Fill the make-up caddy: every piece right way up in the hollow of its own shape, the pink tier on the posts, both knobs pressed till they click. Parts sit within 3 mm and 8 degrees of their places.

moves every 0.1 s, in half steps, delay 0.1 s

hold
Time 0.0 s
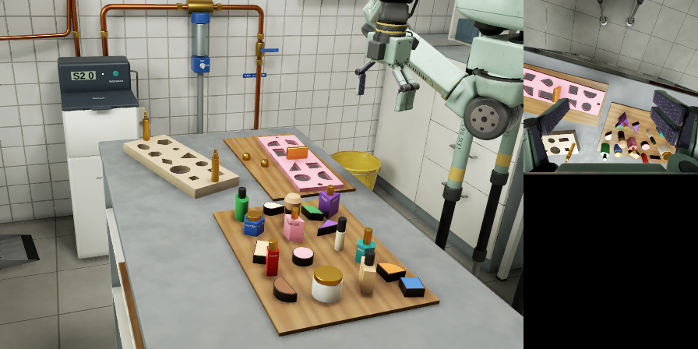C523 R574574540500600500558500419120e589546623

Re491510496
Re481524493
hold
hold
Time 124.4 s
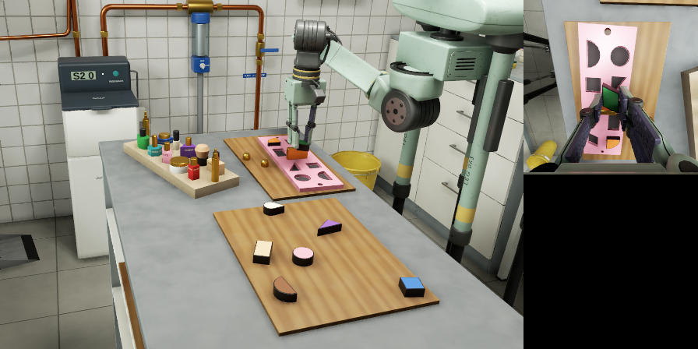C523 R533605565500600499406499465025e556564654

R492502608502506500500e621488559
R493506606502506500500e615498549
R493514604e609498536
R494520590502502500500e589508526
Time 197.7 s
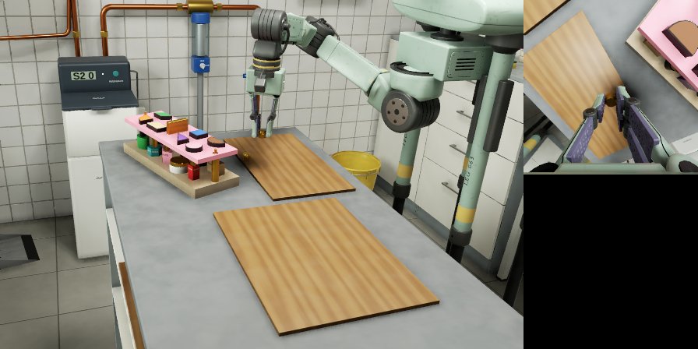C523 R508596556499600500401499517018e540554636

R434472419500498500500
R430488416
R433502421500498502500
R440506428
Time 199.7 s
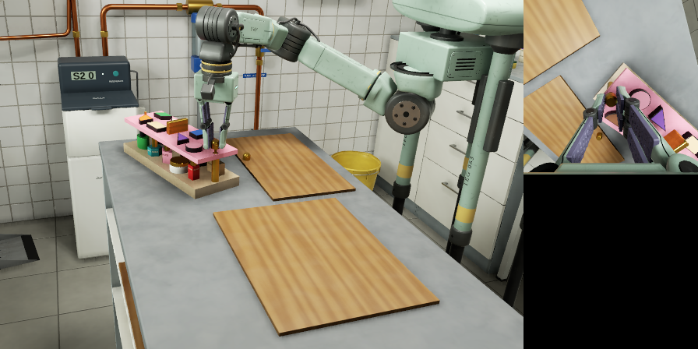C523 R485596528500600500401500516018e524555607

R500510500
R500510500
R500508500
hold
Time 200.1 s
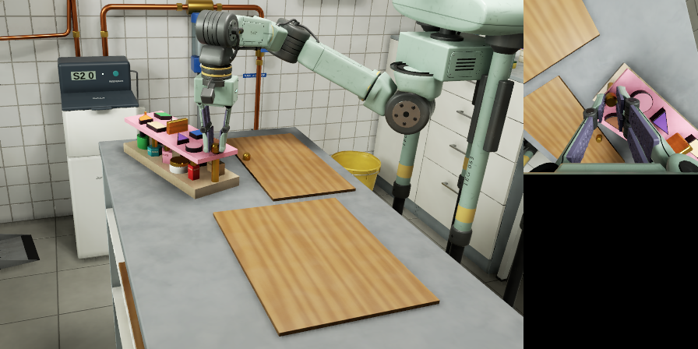C523 R485598528500600500401500516018e524555607

hold
R500500500
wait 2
R500504500
R500508500
R500512500
R500518500
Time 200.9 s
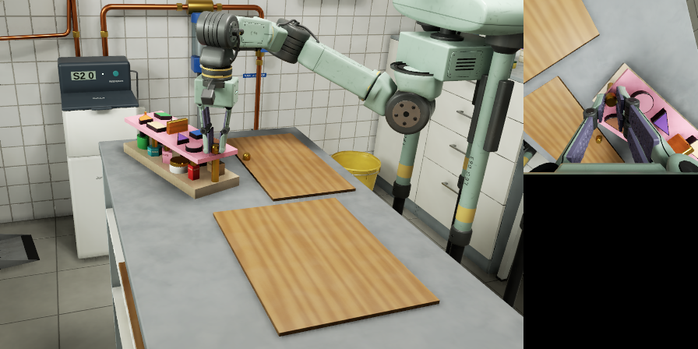C523 R485599528500600500401500516018e524556608

R500522500500498498500
R500524500
R500524500
hold
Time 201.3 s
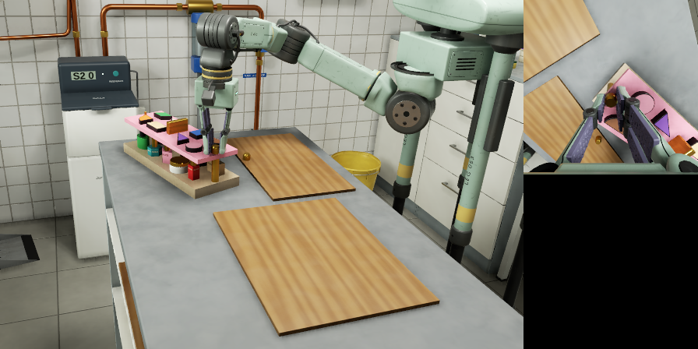C523 R485600528500600500401500515018e524556608

R500516500
R500512500
R500508500
R500504500
R500500500
R500496500
hold
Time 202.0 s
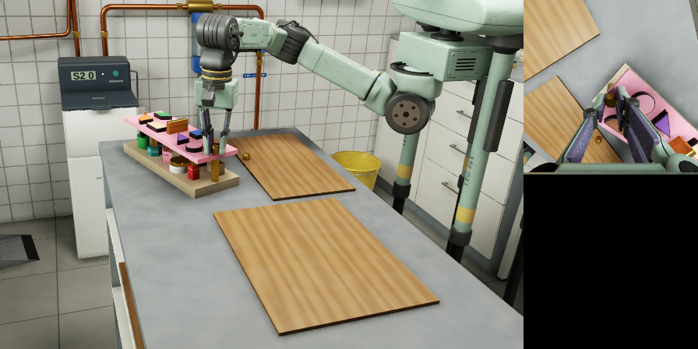C523 R485600528500600500401500515017e524556608

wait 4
R500500500
hold
hold
hold
R500500500500500500510
R500500500500500500507
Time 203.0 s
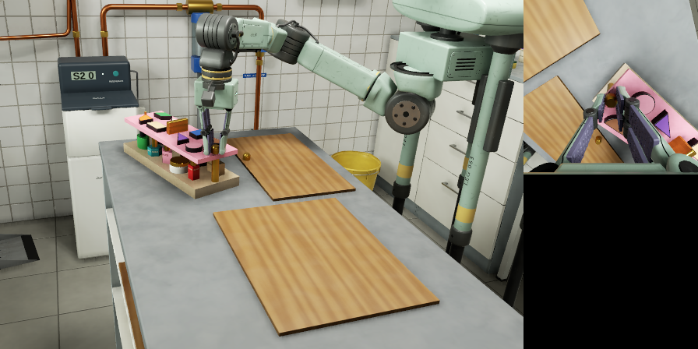C523 R485600528500600500401500515019e524556608

hold
hold
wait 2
R500484500
R500466500
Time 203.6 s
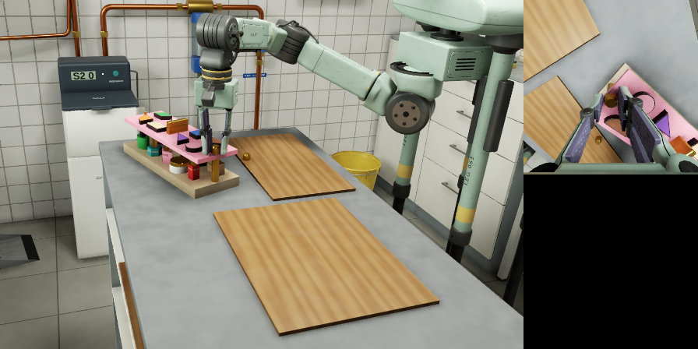C523 R485600528500600500401500515025e524556607

R500452500
R500450500
R500458500
R500468500
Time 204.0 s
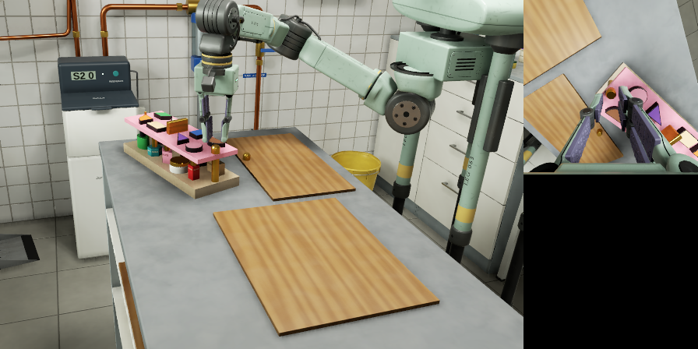C523 R485590528500600500401500515025e525551605

R500484500
hold
hold
B501500500
B509498500
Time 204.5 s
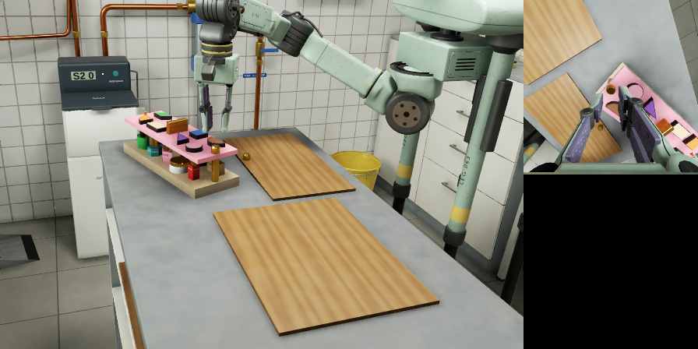C523 R485587528500600500401500515025e525550605

B521495500
B528493501
R496504499 B525494501
hold
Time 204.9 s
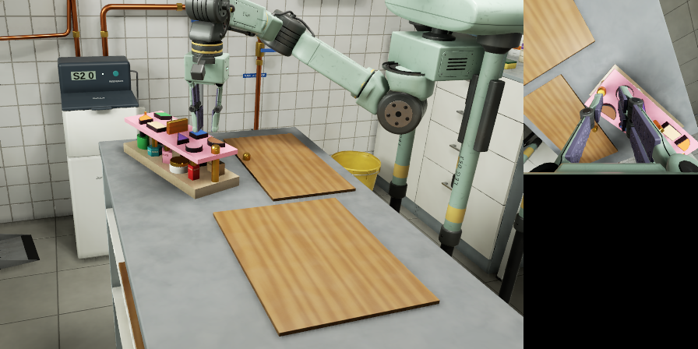C523 R476587527500600500401500515025e516550603

hold
hold
hold
hold
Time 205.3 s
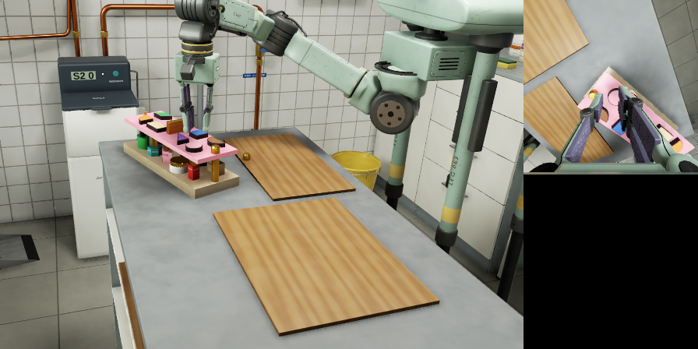C523 R475586526500600500401500515025e515550603

hold
hold
hold
R511500518500502500500
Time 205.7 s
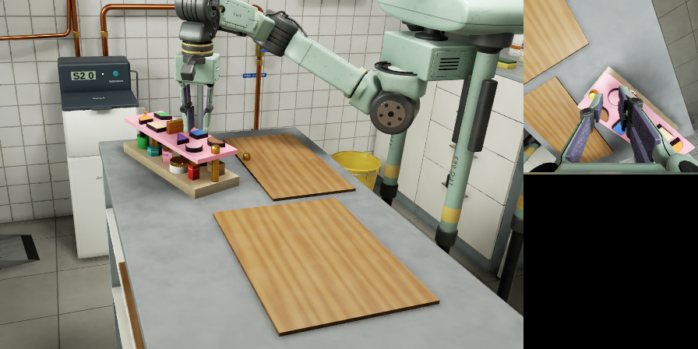C523 R475587526500600500401500515025e515550603

R523500539500504500500
R533498561500514500500
R540500572500526500505
R546500580500534500500
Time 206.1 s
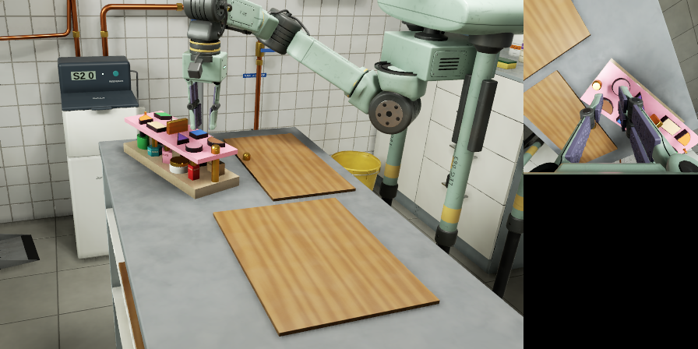C523 R480587535500600500402500521025e520549615

R549500586500538498500
R548502584500538498500
R548510584500540498500
R548526582500538498500
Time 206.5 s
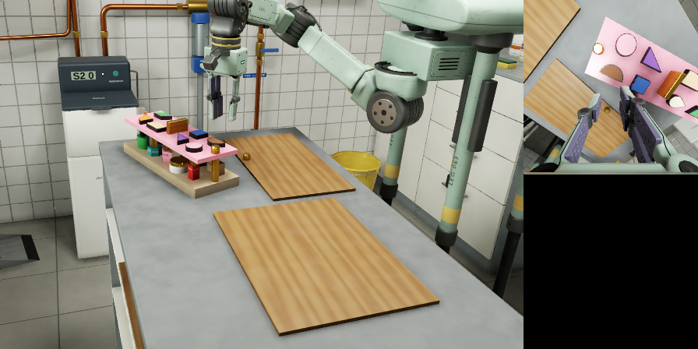C523 R490587553499600500412499547030e533548633

R546544582500534498500
R536566568500522498500
R529582552500510498500
R517580530500504498500
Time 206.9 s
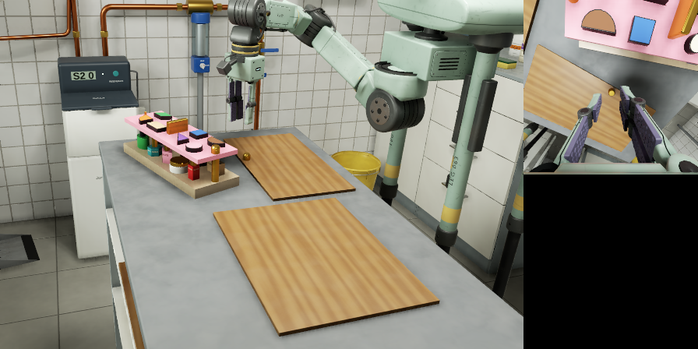C523 R499598568499600500423500564030e544554647

R510568514
R505550505
R502534502
R500516500
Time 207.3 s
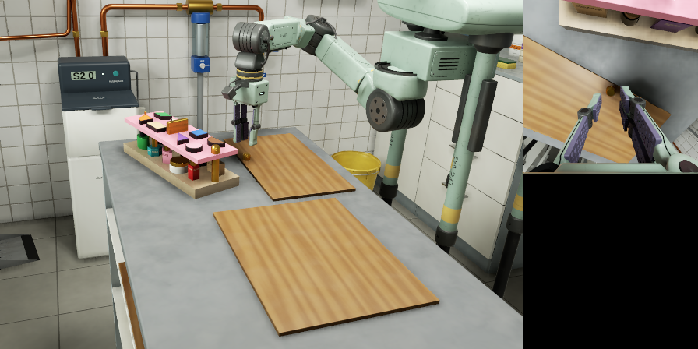C523 R501611571500600500424500564030e545559650

hold
hold
hold
R500518500
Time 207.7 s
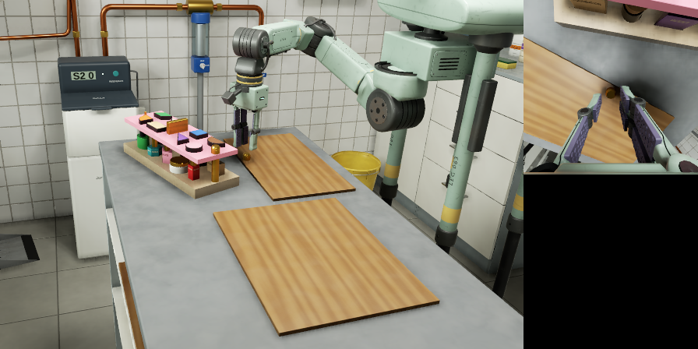C523 R501613571500600500424500565030e545559650

R502536502
R502538500
R500530500
R500516500
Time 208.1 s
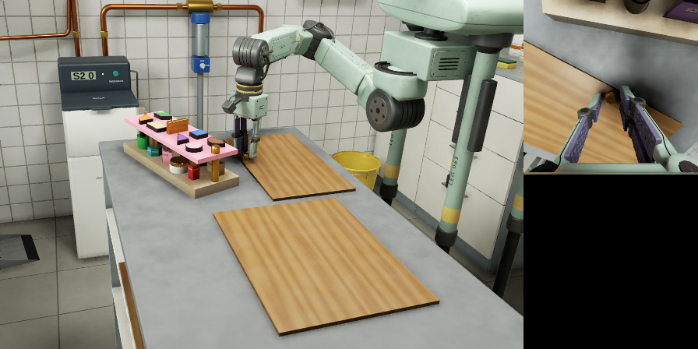C523 R501620571500600500424500565030e544562651

R500506500
hold
R500500500500500500470
hold
hold
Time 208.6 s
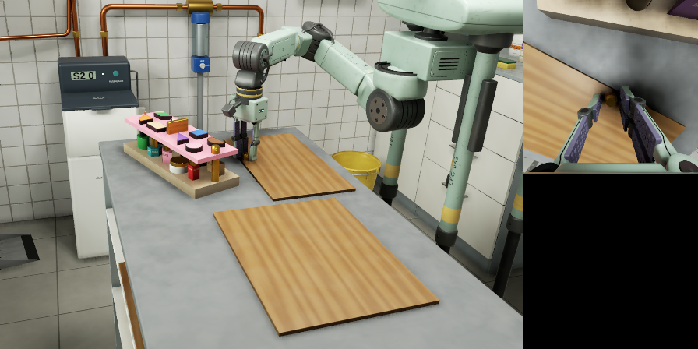C523 R501620571500600500424500565026e544563651

hold
hold
hold
hold
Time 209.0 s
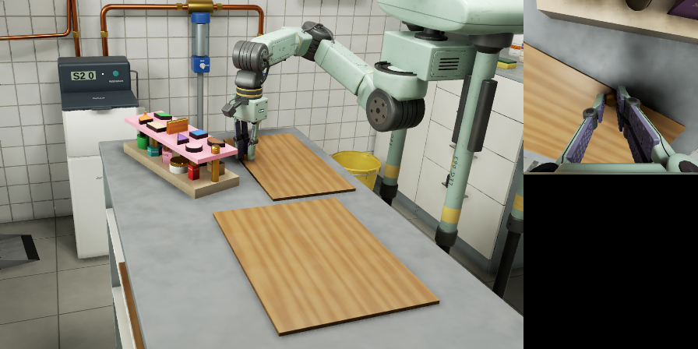C523 R501620572500600500424500565018e544563651

hold
hold
hold
R500480500
R498456500
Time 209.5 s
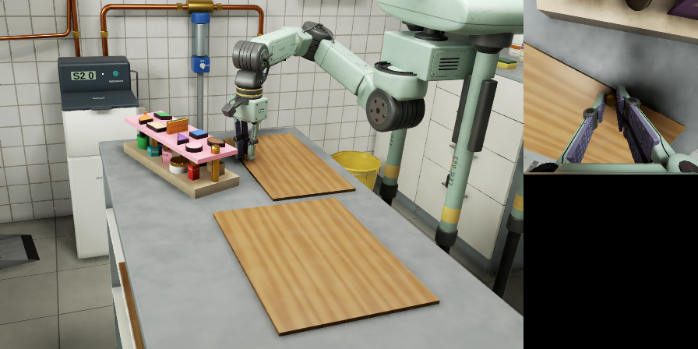C523 R501620572500600500424500565018e544562651

R489432502
R481418505
R462412509500508500500
R441416511500518500500
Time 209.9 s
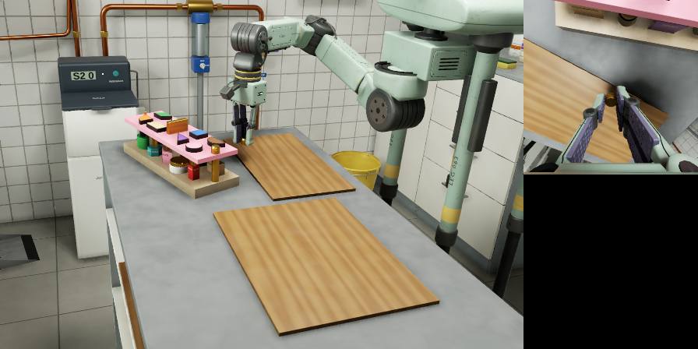C523 R498605572500600499424500565018e545555648

R422432516500534500500
R407450519502550500500
R398468522502562500500
R394482523502566500500
